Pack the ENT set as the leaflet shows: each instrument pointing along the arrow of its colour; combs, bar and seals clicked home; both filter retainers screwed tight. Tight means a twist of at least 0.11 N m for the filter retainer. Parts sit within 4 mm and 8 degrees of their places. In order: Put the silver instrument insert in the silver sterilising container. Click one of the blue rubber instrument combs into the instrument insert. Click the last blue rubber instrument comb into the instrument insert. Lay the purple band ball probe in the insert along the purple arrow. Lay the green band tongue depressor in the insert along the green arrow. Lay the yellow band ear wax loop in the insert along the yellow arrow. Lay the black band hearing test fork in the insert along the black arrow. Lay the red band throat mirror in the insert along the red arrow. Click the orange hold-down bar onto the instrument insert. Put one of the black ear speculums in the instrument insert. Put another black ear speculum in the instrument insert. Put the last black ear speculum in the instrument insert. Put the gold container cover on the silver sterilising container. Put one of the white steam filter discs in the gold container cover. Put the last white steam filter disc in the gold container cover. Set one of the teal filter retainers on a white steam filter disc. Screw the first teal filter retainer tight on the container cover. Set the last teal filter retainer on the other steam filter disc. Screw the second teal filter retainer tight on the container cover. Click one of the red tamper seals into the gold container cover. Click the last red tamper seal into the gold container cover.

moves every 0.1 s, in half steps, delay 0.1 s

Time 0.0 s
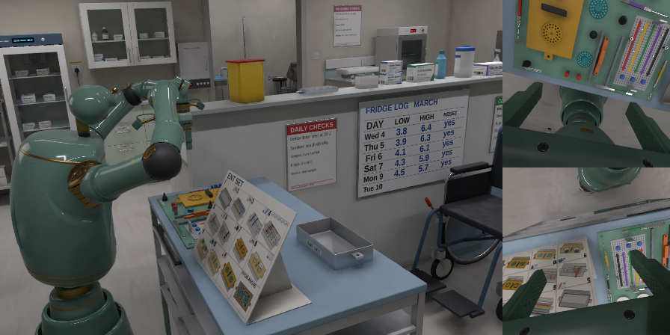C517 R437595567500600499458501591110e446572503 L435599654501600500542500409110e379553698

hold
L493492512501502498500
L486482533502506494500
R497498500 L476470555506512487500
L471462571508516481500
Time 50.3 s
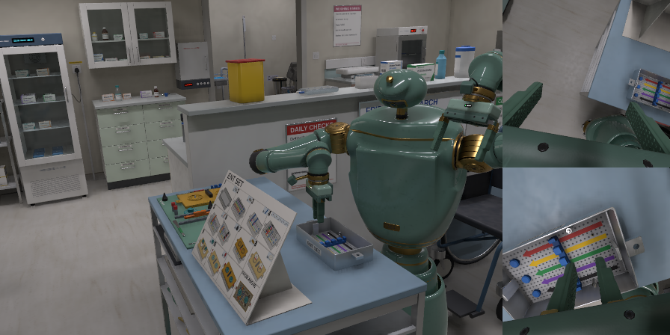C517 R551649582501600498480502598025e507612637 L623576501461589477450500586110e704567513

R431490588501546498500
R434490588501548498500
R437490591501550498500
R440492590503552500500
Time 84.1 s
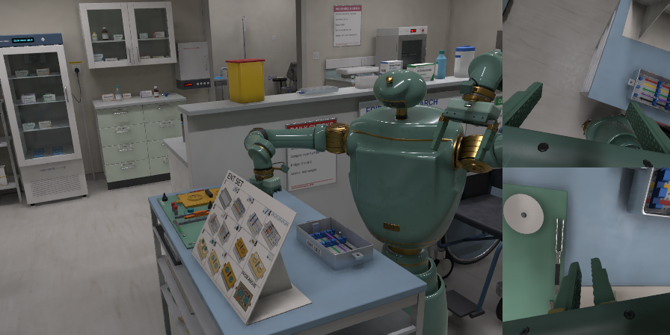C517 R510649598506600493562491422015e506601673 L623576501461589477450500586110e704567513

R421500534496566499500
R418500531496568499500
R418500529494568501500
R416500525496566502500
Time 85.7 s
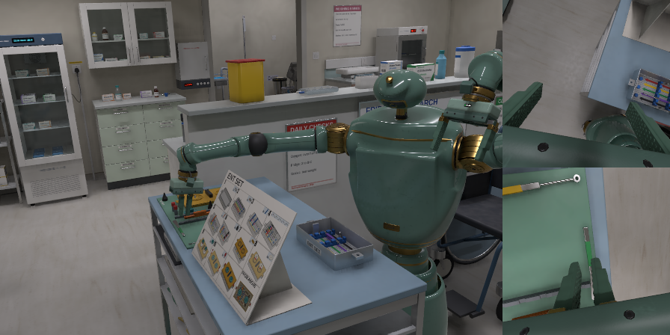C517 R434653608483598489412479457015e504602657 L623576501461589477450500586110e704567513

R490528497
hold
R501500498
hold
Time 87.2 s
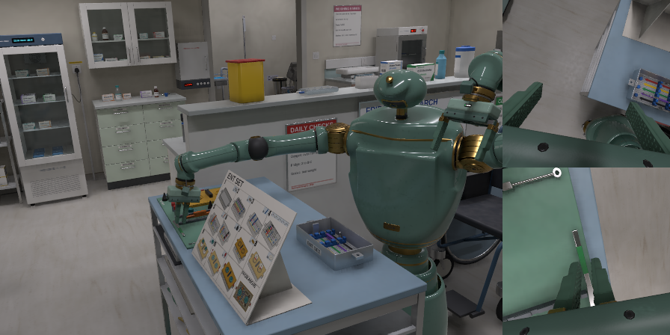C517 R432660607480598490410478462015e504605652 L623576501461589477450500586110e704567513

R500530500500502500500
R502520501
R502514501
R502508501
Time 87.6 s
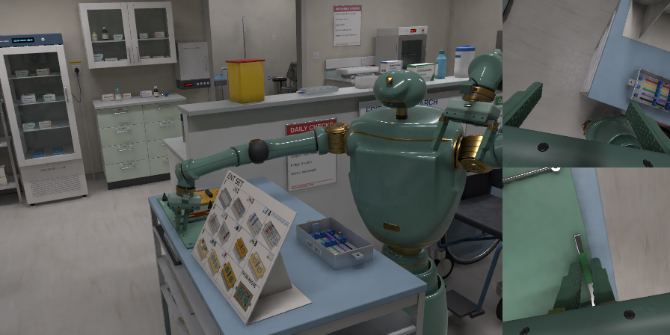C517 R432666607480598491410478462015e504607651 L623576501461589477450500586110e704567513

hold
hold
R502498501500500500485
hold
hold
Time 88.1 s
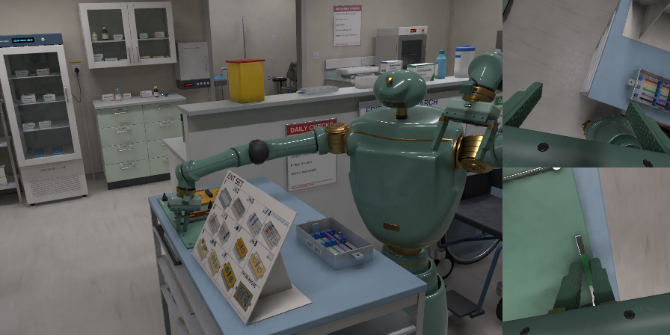C517 R432667607480598491410478462007e504608651 L623576501461589477450500586110e704567513

hold
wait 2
R500472500
R502444501498498499500
R519422502498488499500e498462534
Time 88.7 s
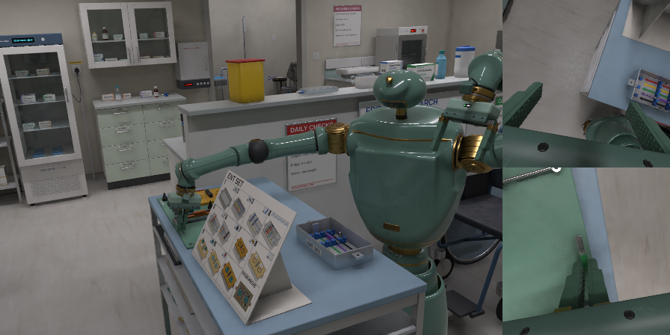C517 R432663607480598491410478462007e504607651 L623576501461589477450500586110e704567513

R540418504501474498500
R568440508503462497500
R592472510502452494500
R602492510502444494500
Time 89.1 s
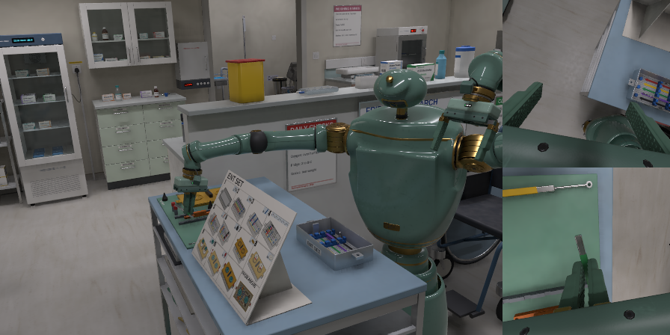C517 R442650608483598488420479445007e504601662 L623576501461589477450500586110e704567513

R602500510502440494500
R599502508505438494500
R596502505505436494500
R593502503505434494500
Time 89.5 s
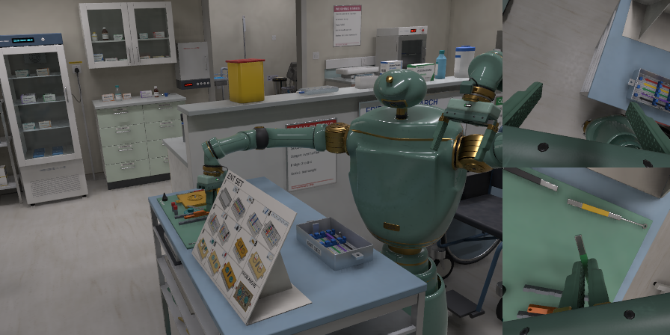C517 R463649610490598485450482415007e508601677 L623576501461589477450500586110e704567513

R592504500504432495500
R592502497505432497500
R589502495505432497500
R587502494506432499500
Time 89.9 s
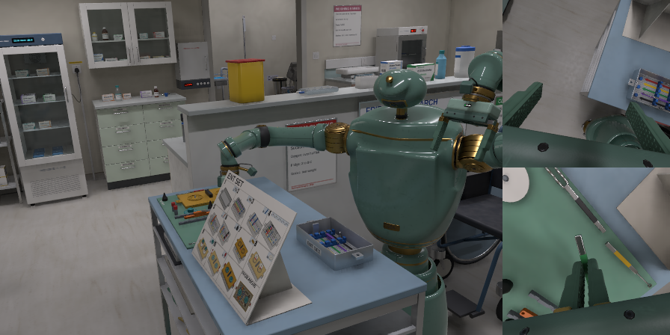C517 R482650610499599486495486401007e510601684 L623576501461589477450500586110e704567513

R584502491506430499500
R584502488506430499500
R583502483504430498500
R583502480504432501500
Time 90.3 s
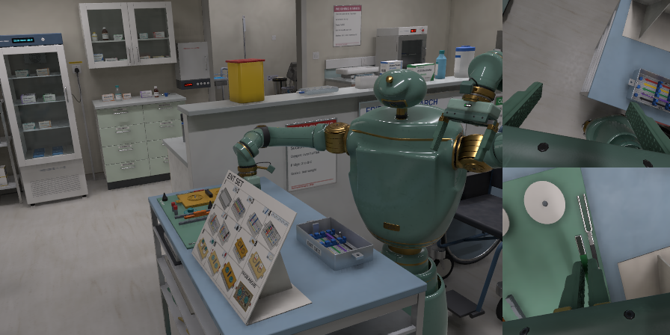C517 R499650607504599490542490410007e510601684 L623576501461589477450500586110e704567513

R583502477503432503500
R583502474503432503500e487500459
R579500472503432503500
R578500468502432501500
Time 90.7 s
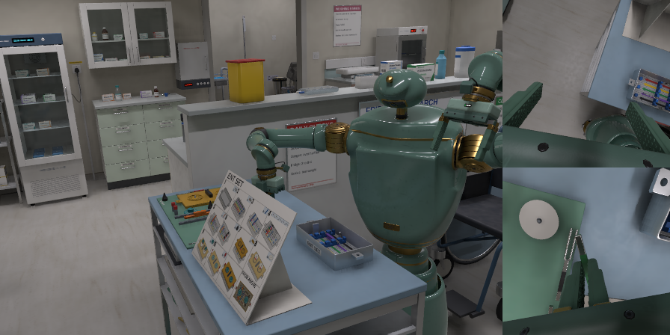C517 R516651602505600496580493441007e508602678 L623576501461589477450500586110e704567513

R579502463502434501500
R580502462500436503500
R582500459499438504500
R583500454499440504500
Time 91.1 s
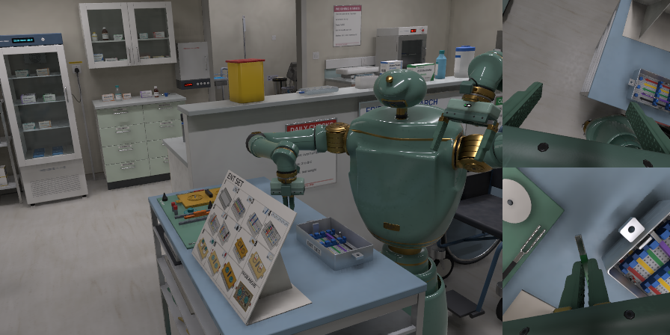C517 R532651595504600499599496484007e505603665 L623576501461589477450500586110e704567513

R583500451500442503500
R583502449500448503500
R579504450499454502500
R563508461497466500500
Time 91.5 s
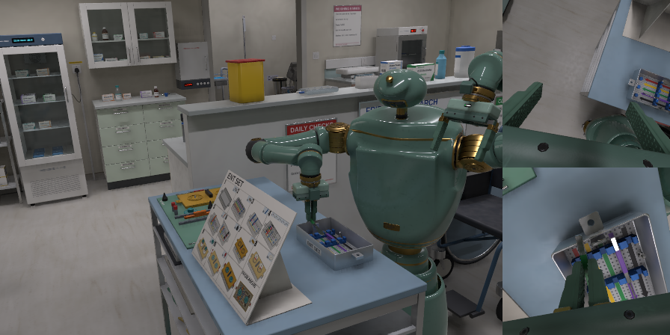C517 R550652584501600500597499525007e505605644 L623576501461589477450500586110e704567513

R543514473497476500500
R521510486
R508504496
R502500501500500500500
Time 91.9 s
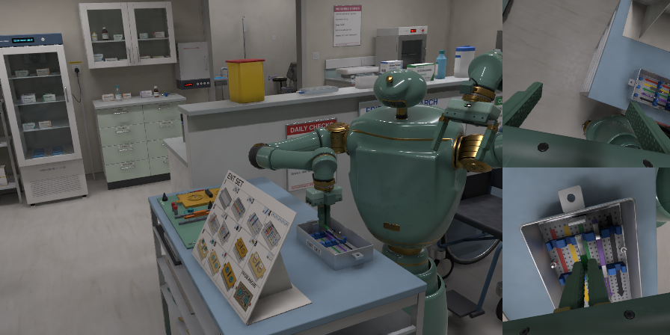C517 R557654579501600499592500538007e507607632 L623576501461589477450500586110e704567513

hold
R500500500
R500516500
R500532500499498502500
R499538502
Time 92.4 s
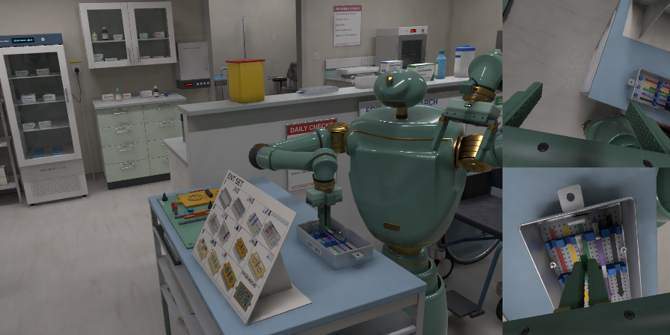C517 R557655579501600499592500539007e508608632 L623576501461589477450500586110e704567513

R499532502499500502500
R500526503
R502520501
R500514500e504520501
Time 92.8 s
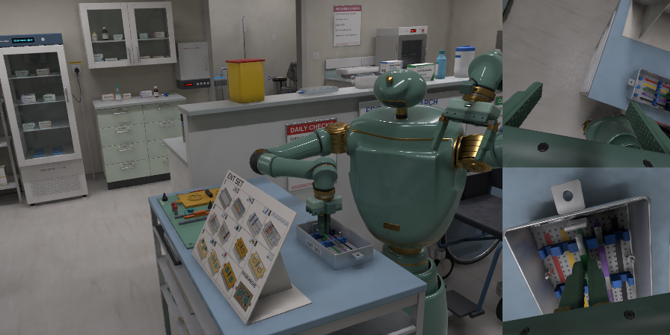C517 R557663579500600499592501539007e508613632 L623576501461589477450500586110e704567513

R500510500
hold
hold
hold
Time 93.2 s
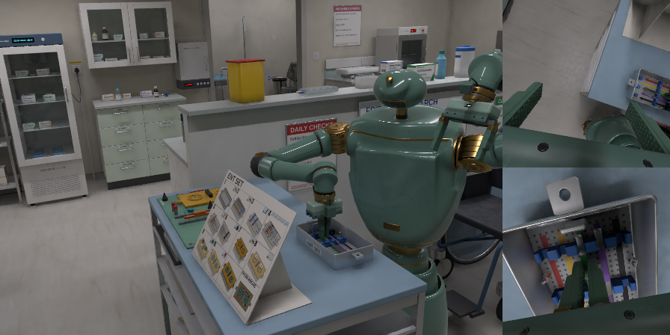C517 R557665579500600499592501539007e509616633 L623576501461589477450500586110e704567513

R499500502500500500510
R500500503500500500505
R502498501
hold
hold
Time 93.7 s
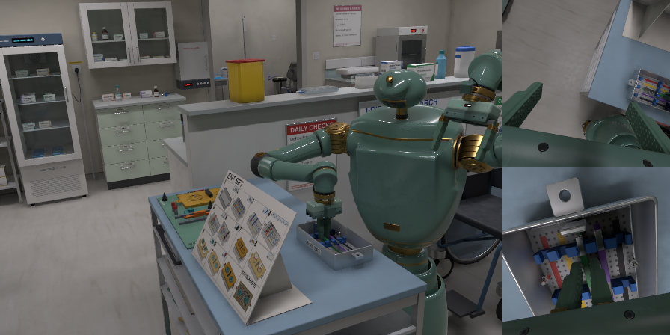C517 R557665579500600499592501539012e509616633 L623576501461589477450500586110e704567513

hold
R499476502
R496448502
R474430510504496501500
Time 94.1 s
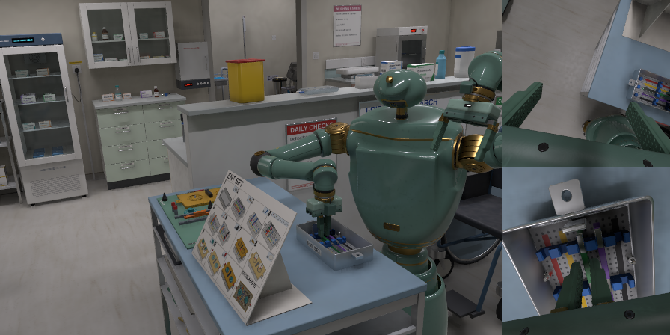C517 R557662579500600499592501539012e508615633 L623576501461589477450500586110e704567513

R448428520506492502500
R418450531509496505500
R395476541512504504508
R382494544513508506500e489494574
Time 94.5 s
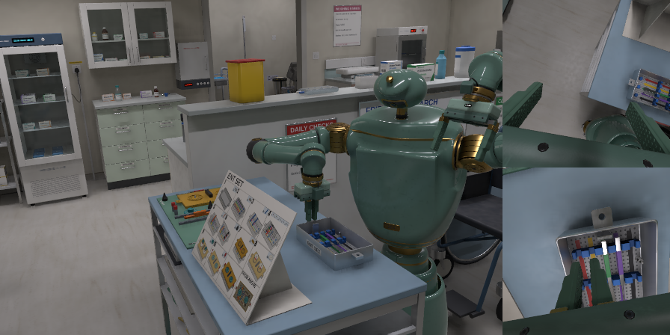C517 R545650584497600503591501542015e505604639 L623576501461589477450500586110e704567513

R380498540515506507500
R384500535515490507500
R389498529515472507500
R401500523512454507500
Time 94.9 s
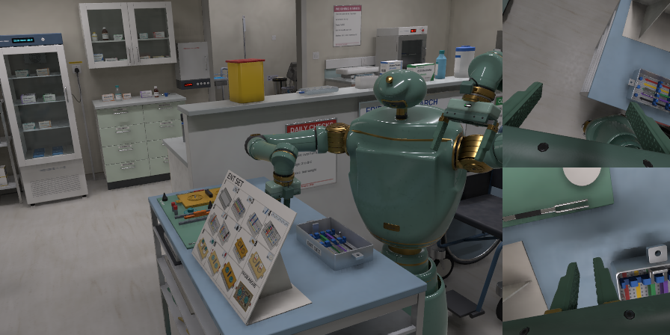C517 R520649592493599513590501544020e504603653 L623576501461589477450500586110e704567513

R409500517509442508500
R419500511508432509500
R427500508507428508500
R432500504505426509500
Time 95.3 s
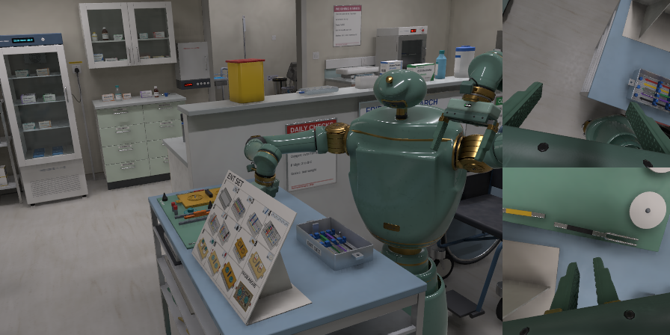C517 R502649594482597513563501577020e504605658 L623576501461589477450500586110e704567513

R433500503504426508500e508540525
R435500501502426507500
R433502500501426508500
R430502497501428508500
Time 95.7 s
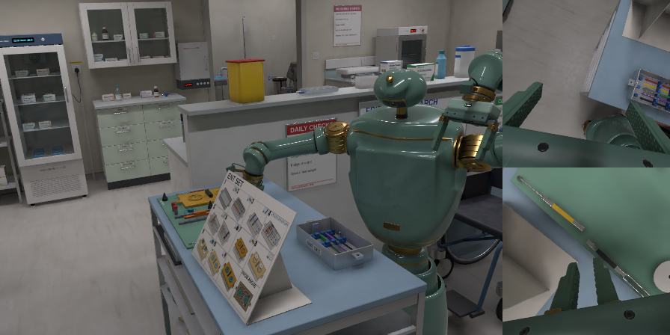C517 R489649595473596503516501599020e506612663 L623576501461589477450500586110e704567513

R427504498499430507500
R427514498498438506500
R432526499497446507500
R454538496497462507500
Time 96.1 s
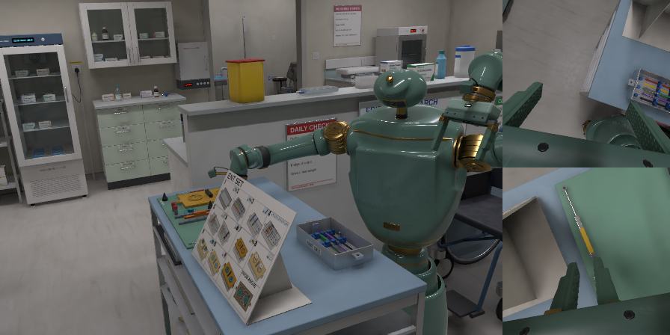C517 R474651594470595489469502595020e508618667 L623576501461589477450500586110e704567513

R478542498498478506500
R494530501
hold
hold
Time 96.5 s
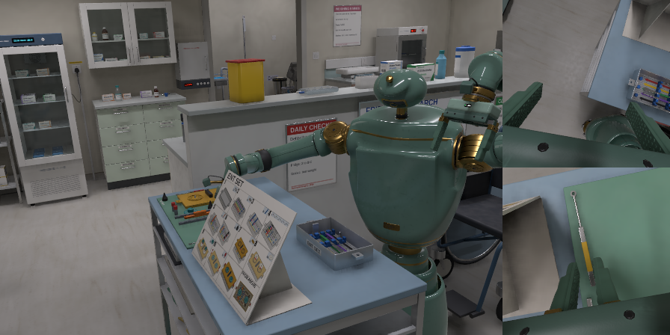C517 R469658594469594483456501590020e509622669 L623576501461589477450500586110e704567513

hold
R500516500
R500534500
R500538500
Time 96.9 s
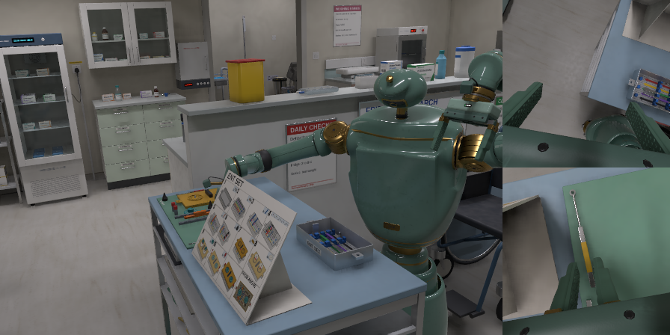C517 R469660594469593483456501590020e509623670 L623576501461589477450500586110e704567513

R499530502
R502522501
R502514501
R500508500
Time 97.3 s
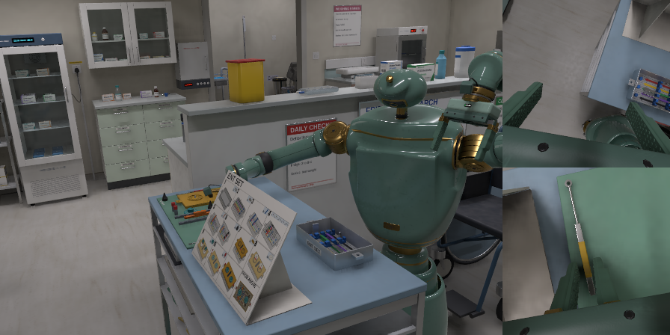C517 R469666594469593483456501590020e510625670 L623576501461589477450500586110e704567513

R500502500
hold
R502498501500500500480
hold
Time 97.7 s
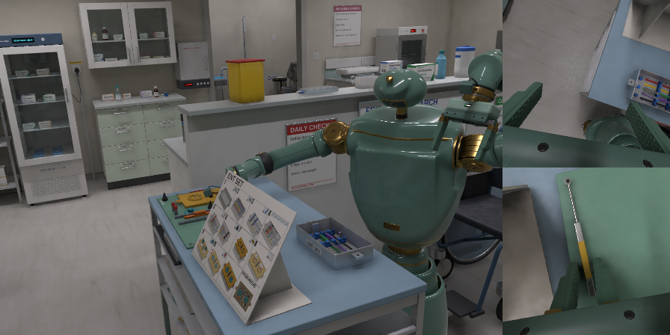C517 R469667594469593483456501590019e511626670 L623576501461589477450500586110e704567513

hold
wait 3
R500474500
R502446501500498500500
R512424510500488500500
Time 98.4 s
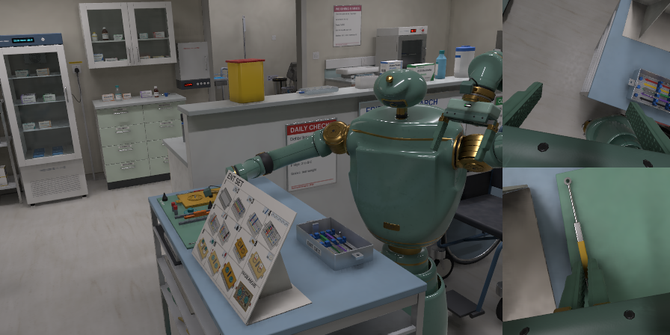C517 R469665593469593483456502590007e510625670 L623576501461589477450500586110e704567513

R528416520498476499500
R545430531500460497500
R557450538501444498500
R564470539501434498500
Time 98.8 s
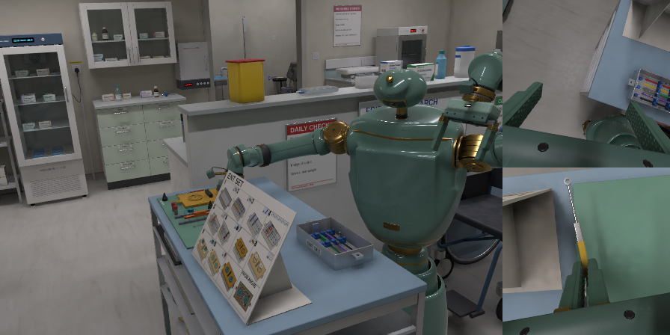C517 R474650597472593478442502582007e509617676 L623576501461589477450500586110e704567513

R565480537500430497500
R566488530500428497500
R568490524500426497500
R570492515498426499500
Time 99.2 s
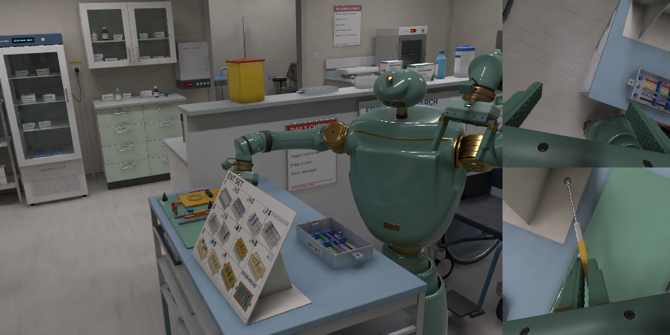C517 R487645604485594468411501545007e514606691 L623576501461589477450500586110e704567513

R573492508498426499500
R576492495500428497500
R578496480500432497500
R581500460498438499500
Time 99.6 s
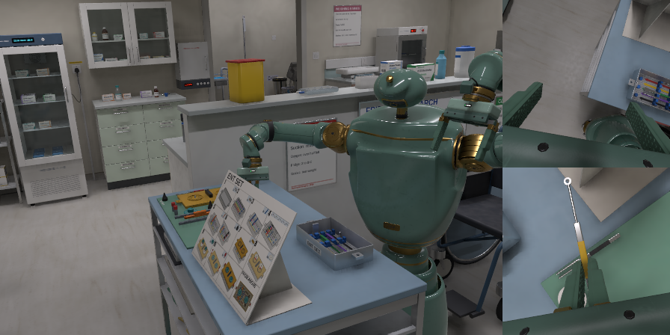C517 R502644606502594465400500494007e516599696 L624576501461589477450500586110e704567513

R585502445498446499500
R589504431500466500500
R591508422
R597512421500504500500
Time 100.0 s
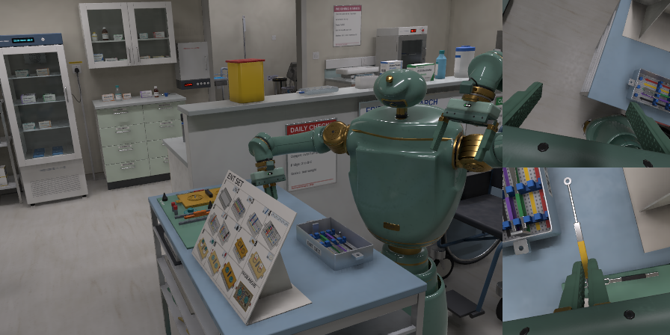C517 R519644595515593468409501459007e511615682 L623576501461589477450500586110e704567513

R599518428499512502500
R601524445499510502500
R597526463
R578528480498500499500
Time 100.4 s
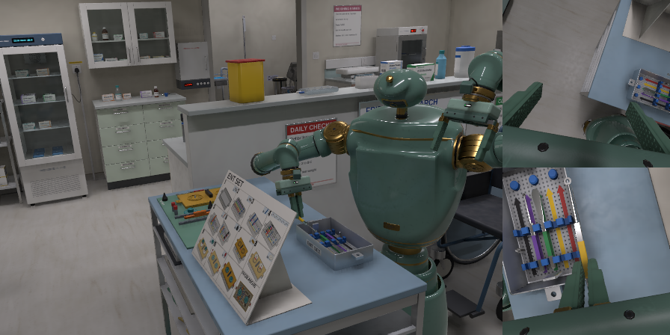C517 R540648581513594468407500463007e509625661 L623576501461589477450500586110e704567513

R554528490498496499500
R528520497498496499500
hold
hold
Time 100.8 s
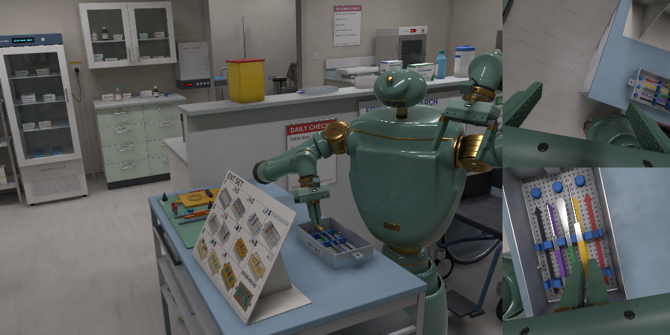C517 R552653577514593467408500462007e510630653 L623576501461589477450500586110e704567513

hold
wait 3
R499500502
hold
hold
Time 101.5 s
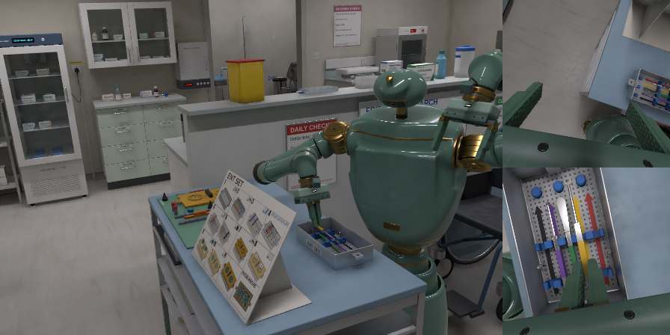C517 R552654578514593467408500461007e510630654 L623576501461589477450500586110e704567513

hold
R502516501
R502534501
R502540501
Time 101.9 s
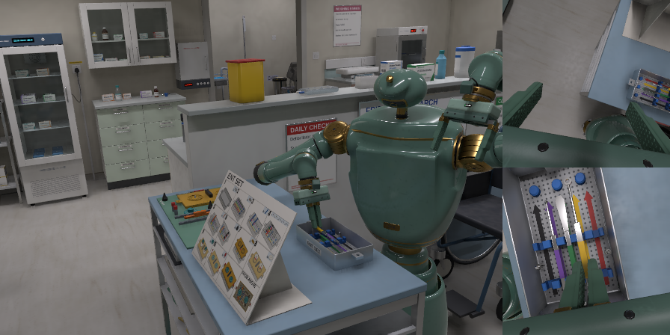C517 R552656578514593467408500462007e511631654 L623576501461589477450500586110e704567513

R502534501
R502526501
R500518500
R499512502
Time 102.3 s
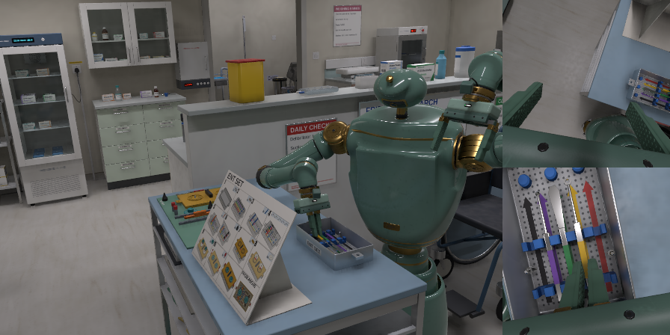C517 R552663578514593467408500462007e513636656 L623576501461589477450500586110e704567513

R500510503
hold
R500500500
hold
